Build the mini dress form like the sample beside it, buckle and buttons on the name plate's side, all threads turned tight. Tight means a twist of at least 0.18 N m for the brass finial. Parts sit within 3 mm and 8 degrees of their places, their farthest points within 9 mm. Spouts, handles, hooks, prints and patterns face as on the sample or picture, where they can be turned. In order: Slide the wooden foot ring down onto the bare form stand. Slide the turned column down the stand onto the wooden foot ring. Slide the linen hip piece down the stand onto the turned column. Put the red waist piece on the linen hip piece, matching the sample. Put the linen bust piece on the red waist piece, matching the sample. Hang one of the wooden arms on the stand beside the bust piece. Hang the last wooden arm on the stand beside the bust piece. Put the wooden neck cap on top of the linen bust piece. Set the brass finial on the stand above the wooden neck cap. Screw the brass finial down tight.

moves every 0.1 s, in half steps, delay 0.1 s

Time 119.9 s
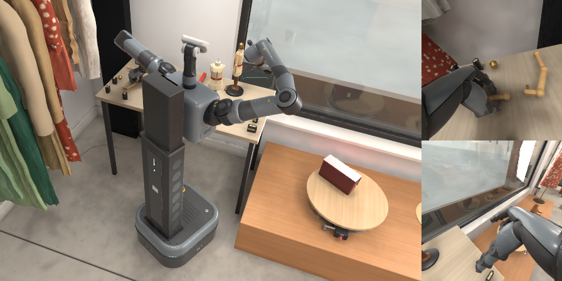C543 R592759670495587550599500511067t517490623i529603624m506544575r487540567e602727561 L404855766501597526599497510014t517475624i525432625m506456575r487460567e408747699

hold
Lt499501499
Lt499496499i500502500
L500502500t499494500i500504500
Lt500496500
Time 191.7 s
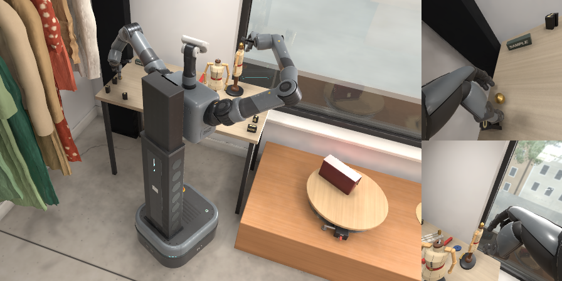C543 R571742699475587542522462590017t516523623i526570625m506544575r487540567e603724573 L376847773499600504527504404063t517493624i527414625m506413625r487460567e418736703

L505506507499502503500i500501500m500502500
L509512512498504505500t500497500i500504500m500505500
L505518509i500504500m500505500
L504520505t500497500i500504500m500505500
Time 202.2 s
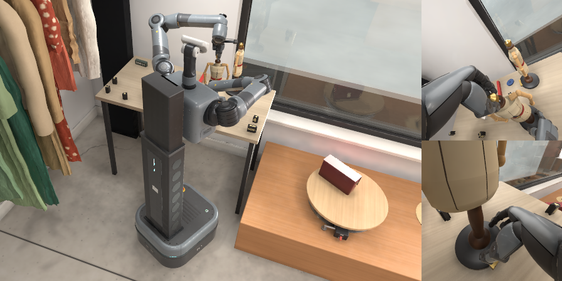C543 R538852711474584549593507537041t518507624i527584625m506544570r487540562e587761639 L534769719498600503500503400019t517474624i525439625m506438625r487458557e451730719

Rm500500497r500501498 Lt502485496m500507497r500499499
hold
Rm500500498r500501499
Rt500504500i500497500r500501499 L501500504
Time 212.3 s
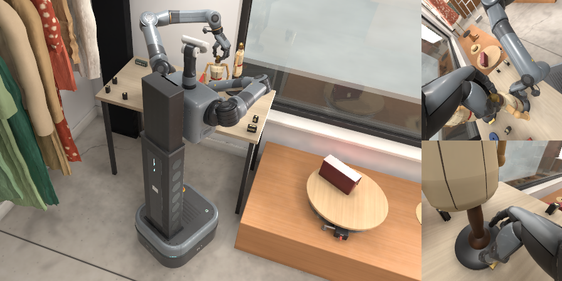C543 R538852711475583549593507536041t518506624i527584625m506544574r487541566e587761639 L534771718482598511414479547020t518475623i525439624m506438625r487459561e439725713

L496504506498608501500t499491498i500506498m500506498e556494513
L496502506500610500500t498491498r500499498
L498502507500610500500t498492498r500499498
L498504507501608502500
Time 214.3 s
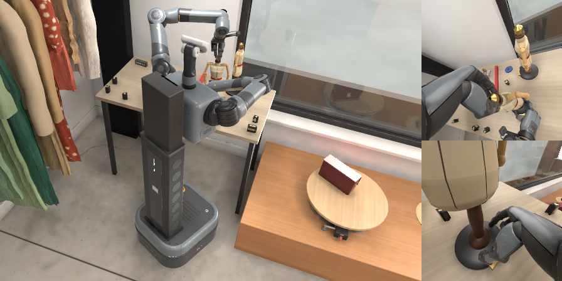C543 R538852711475584549593507536041t519506624i527584625m506544574r487541566e587761639 L534771720503598480513479403019t517474623i525439624m506437625r486457556e448720712

L504502499499580498500
L502502499499552498500
L501502502500522500500
L501502502
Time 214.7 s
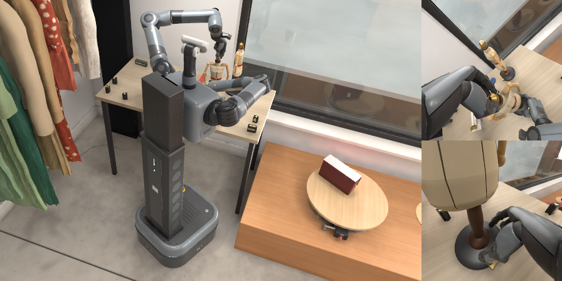C543 R538852711475583549593507536041t519506624i527584625m506544574r487541566e587761639 L535771720491598482457480412019t517474623i525439624m506438625r486457556e440726713

hold
L501502502499500498500t499492498i500504499
L500502500t499496500i500502500m500503499
L498502501t501500500i500499500m500499500
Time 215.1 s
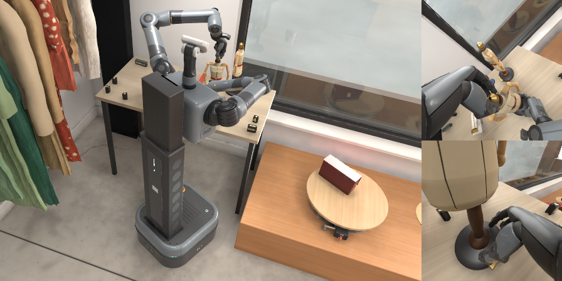C543 R538852711475583549593507536041t519506624i527584625m506544574r487541566e586761640 L535771720491598482455480413020t517474623i525439624m506438625r486457556e440726713

L498504501500496500500t500501500
L498504501498494501500t500502500i500499500m500499500
L499504503498478501500t500503500i500498500m500498500e509488495
L499504503500452500500t500504500i500497500m500497500
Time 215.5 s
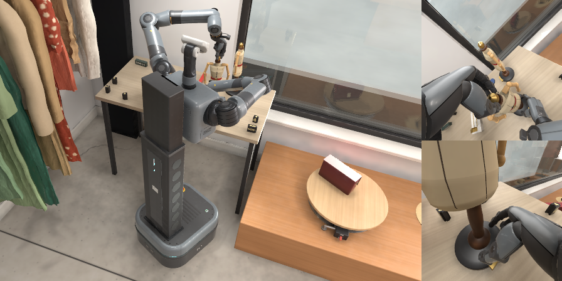C543 R538852711475583549593507536041t519506624i527584625m506544574r487541566e586761640 L535771720492598482457480412023t517475623i525437625m506435625r486457556e439726713

L499500503500424500500t500504500i501492499m500492499r500501504
L498500505500404500500t500501500i501491500m500492499r500503506
L498502505500396500500i501494500m500495500r500502508e556470496
L497502503500392500500i500499500m500499500
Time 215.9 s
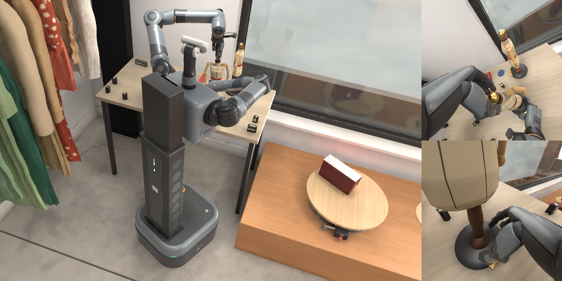C543 R538852711475584549593507536041t519506624i527584625m506544574r487541566e587761640 L534771720503598480507479402034t517479623i526429624m506428624r487459560e446722713

L497502503501392502500i500501500m500501500r500500504
L497502503501394502500
L496502501500394500500m500501500e544490497
L498502501500392500500r500500501
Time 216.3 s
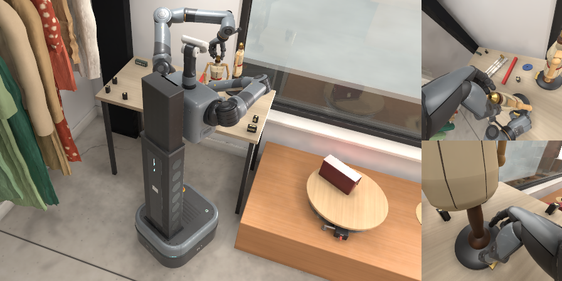C543 R538852711475583549593507536041t519506624i527584625m506544574r487541566e586761640 L534771720517598487575479437035t517479623i526428624m506427624r487460566e458718712

L497502499500392500500
L499502498500394500500e517504504
L500502500500394500500
L502502499500392500500
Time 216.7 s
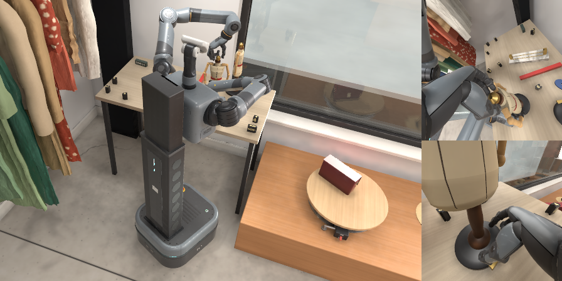C543 R538852711475583549593507536041t519506624i527584625m506544574r487541566e586761640 L533772719521598503597479512035t517479623i526428624m506428624r487460567e464717713

L502502499499392498500e486506503
L502502499499392498500
L502502499500394500500
L503502501498394501500e461502499
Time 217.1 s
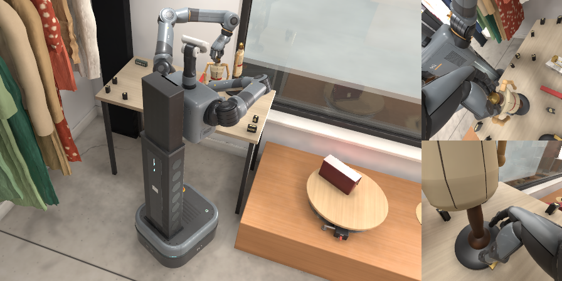C543 R538852711475583549593507536041t519506624i527584625m506544574r487541566e586761640 L533772719513598518558478579035t517479623i526428624m506428624r487460567e462719713

L504502500499392498500
L504502500499392498500e445516501
L505500502500394500500
L506502504500394500500e442520498
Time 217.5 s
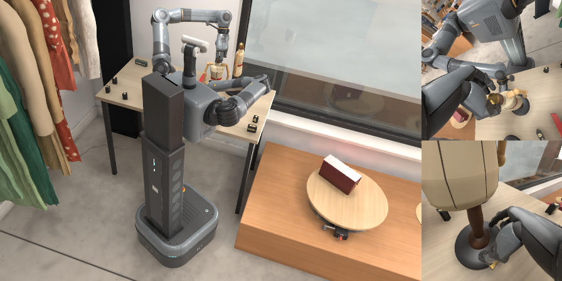C543 R538852711475583549593507536041t519506624i527584625m506544574r487541566e586761640 L533772718496598521483479596035t517479623i526428624m506428624r487460567e452720713

L506502504499392498500
L506502504499392498500
L504500505500404500500e459514492
L504500505500422500500
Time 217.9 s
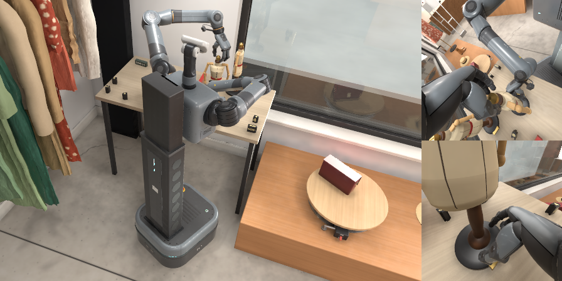C543 R538852711475584549593507536041t519506624i527584625m506544574r487541566e586761640 L534772718483598512418479554035t517479623i526428624m506428624r487460567e440723712

L504502505499450498500
L503502503499480498500
hold
hold
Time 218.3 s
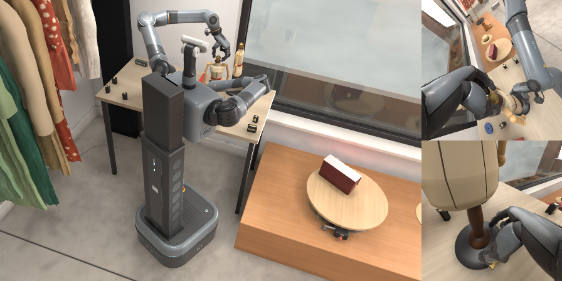C543 R538852711475583549593507536041t519506624i527584625m506544574r487541566e586761640 L534772718481598504404480518035t517479623i526428624m506428624r487460567e436725711

Lt500497500i500503500m500503500
Lt500496500i500504500m500505500
Li500504500m500505500
Lt499496500i500504500m500505500
Lt499500500i500504500m500505500
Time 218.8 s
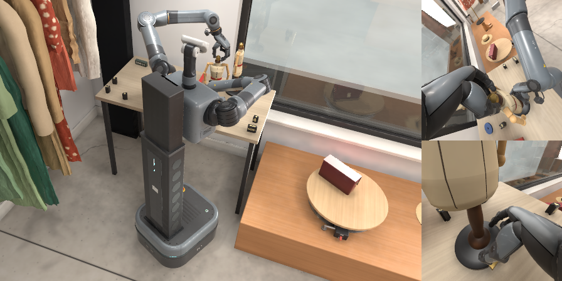C543 R538852711475583549593507536041t519506624i527584625m506544574r487541566e586761640 L534772718481598504404480518027t517476623i525431624m506432624r487460567e436725711

Lt500502500i500504500m500505500
Li500504500m500501500
Li500504500m500499500
Li500504500
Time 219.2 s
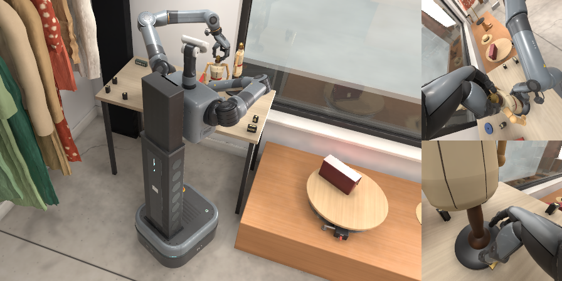C543 R538852711475583549593507536041t519506624i527584625m506544574r487541566e586761640 L535772718481598504404480519024t517477623i525436624m506436625r487460567e436725711

Li500505500
Lt500497500i500501500m500502500
Lt500493499i500502499m500504499r500500498
Lt500490498i500503498m500505498r500500497
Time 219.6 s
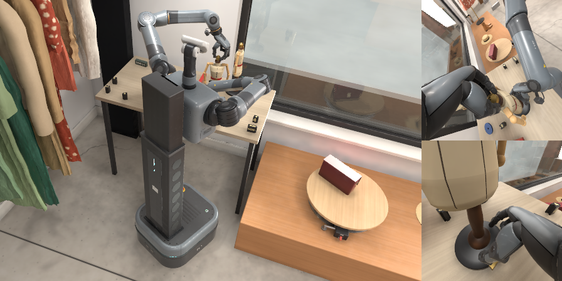C543 R538852711475583549593507536041t519506624i527584625m506544574r487541566e586761640 L535772718481598504404480519022t517476623i525439625m506436625r487460567e436725711

Lt500495499i500502499m500503499r500500497
L501502504498506501500t501495499i500503499m500503499r500500497
L501500502501530502500r500500497
L499500503501560502500t500494499r500500497
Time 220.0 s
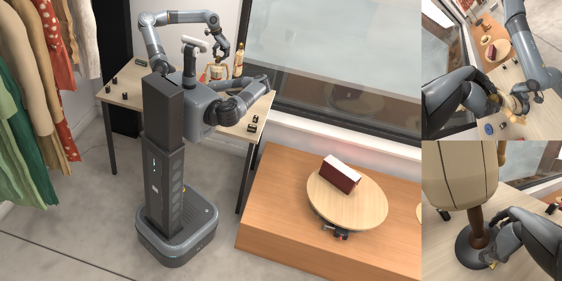C543 R538852711475583549593507536041t519506624i527584625m506544574r487541566e586761640 L534772718481598505405480523021t517474623i525439624m506436625r487460563e436725711

L497502503501586502500r500500497
L497502503501602502500
L497502503500608500500t499494499i500504499m500504498r500499498e552494515
L497502503498608501500t499493499i500505499m500505498r500499498
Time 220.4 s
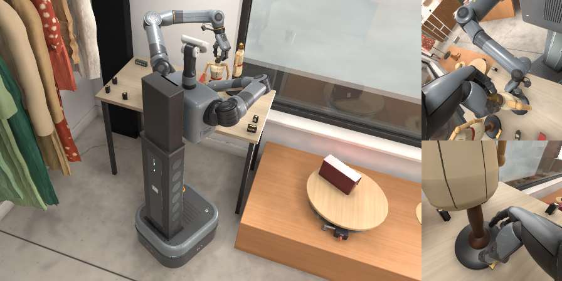C543 R538852711475583549593507536041t519506624i527584625m506544574r487541566e586761640 L534772718487598518439478576020t518474623i525438624m506436625r487460559e443725714

L498500505500608500500t499492498
L498502505500608500500r500499499e556494507
L498502507501608502500r500499499
L500500506501608502500r500499499
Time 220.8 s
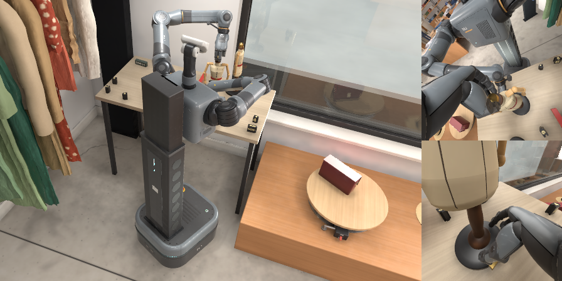C543 R538852711475584549593507536041t519506624i527584625m506544574r487541566e586761640 L533772719504598521514478597020t518474623i525439625m506436624r487458557e454724716

L500502506501608502500
L501502508500610500500e530490495
L503500507500610500500
L504500505503602501500e513484489
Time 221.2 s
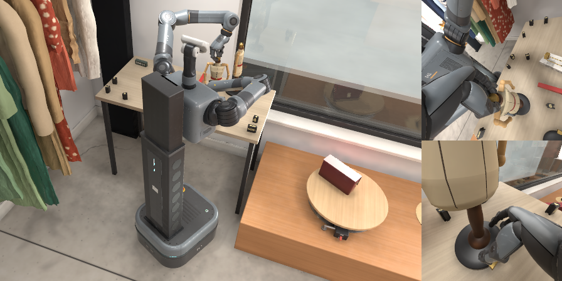C543 R538852711475584549593507536041t519506624i527584625m506544574r487541566e586761640 L533772720519598512580478556020t518474623i525439625m506436624r486458557e462723717

L504500505503576501500e505478485
L503500503503550501500e500474483
L503500501502538499500e498478484
L503500501500536500500
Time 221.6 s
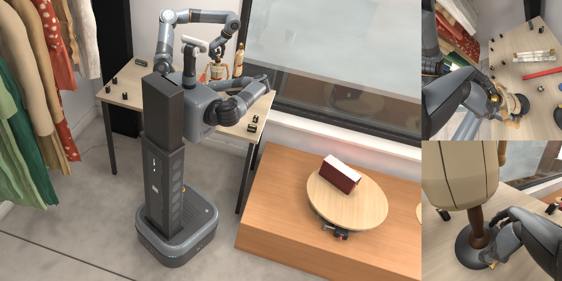C543 R538852711475584549593507536041t519506624i527584625m506544574r487541566e586761640 L533772720521598502597478509020t518474623i525439625m506436624r486458557e464720714

L503500503500536500500
L503500503502536499500e494486489
L504500500502536499500e493480486
L504500500500536500500
